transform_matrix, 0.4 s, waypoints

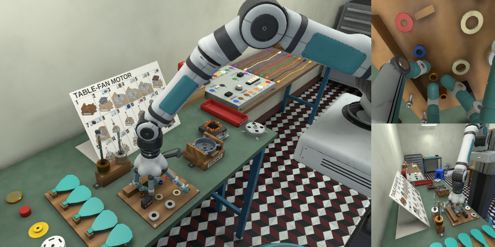R 529 370 25, 0 0 -100, -21 98 0, 24, tips 0 -20 147, 112 -37 129, 12 16 146, -12 16 146, -89 -29 145. Base. Camera 4 819 761, 54 -62 -57, -74 -68 4
matrix: -0.978 -0.207 0.001 0.529 -0.207 0.978 -0.003 0.370 -0.001 -0.003 -1.000 0.025; gripper: 0.024; thumb: 0.000 -0.020 0.147; index: 0.112 -0.037 0.129; middle: 0.012 0.016 0.146; ring: -0.012 0.016 0.146; little: -0.089 -0.029 0.145
base: 0.000 0.000 0.000

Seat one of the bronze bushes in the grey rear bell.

matrix: -0.978 -0.207 0.002 0.529 -0.207 0.978 -0.003 0.370 -0.002 -0.003 -1.000 0.025; gripper: 0.018; thumb: 0.000 -0.015 0.147; index: 0.113 -0.037 0.129; middle: 0.010 0.013 0.146; ring: -0.009 0.013 0.146; little: -0.113 -0.036 0.129
